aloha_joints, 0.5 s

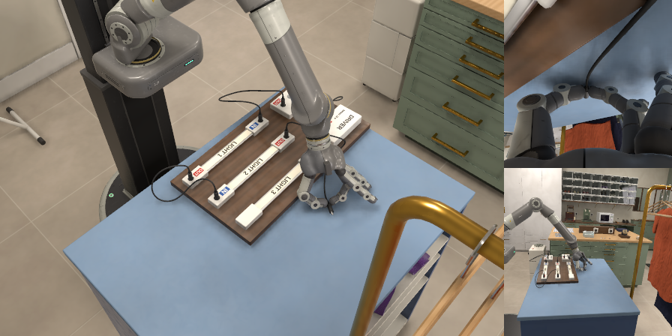R joints -23 47 -18 96 -10 20 -42, 745 59 867, 41 -16 -90, 54 84 10, 4, tips 0 -17 158, 30 116 164, 0 10 160, -30 109 170. Torso joints 768. Base. Camera 1172 -621 1988, -46 43 -77, 72 70 -3
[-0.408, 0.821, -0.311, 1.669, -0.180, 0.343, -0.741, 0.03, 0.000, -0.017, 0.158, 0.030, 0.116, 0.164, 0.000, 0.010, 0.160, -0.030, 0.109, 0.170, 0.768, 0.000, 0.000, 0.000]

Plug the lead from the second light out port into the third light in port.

[-0.325, 0.770, -0.240, 1.572, -0.154, 0.632, -0.916, 0.00, 0.000, -0.001, 0.148, 0.030, 0.105, 0.170, 0.000, -0.015, 0.142, -0.030, 0.107, 0.171, 0.768, 0.000, 0.000, 0.000]
